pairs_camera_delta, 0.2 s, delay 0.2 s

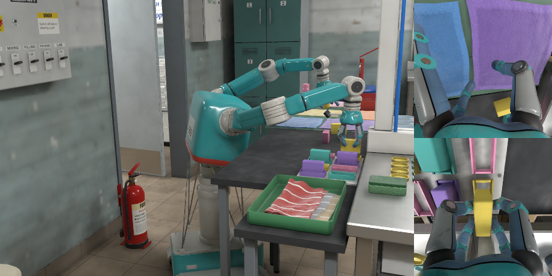R 534 19 1669, 3 97 24, 93 -12 35, 33, tips 0 -23 122, 23 0 122, 0 24 122, -24 0 122. L 618 -176 2309, 23 93 30, 91 -31 27, 43, tips 0 28 123, 97 0 108, 0 -29 123, -96 0 108. Base. Camera 509, -3 -97 -24

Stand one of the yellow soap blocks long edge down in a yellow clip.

R: position x=+0 y=+5 z=+2 rotation rx=+0.0 ry=-0.1 rz=-0.1 grip=-15 thumb thumb_x=+0 thumb_y=+30 thumb_z=-19 index index_x=-41 index_y=+0 index_z=-33 middle middle_x=+0 middle_y=-40 middle_z=-32 ring ring_x=+41 ring_y=-1 ring_z=-32 | L: position x=+0 y=+0 z=+0 grip=+1 thumb thumb_x=+0 thumb_y=+0 thumb_z=+0 index index_x=+0 index_y=+0 index_z=+0 middle middle_x=+0 middle_y=+0 middle_z=+0 ring ring_x=+0 ring_y=+0 ring_z=+0 | base forward=+0 left=+0 turn_left=+0.0
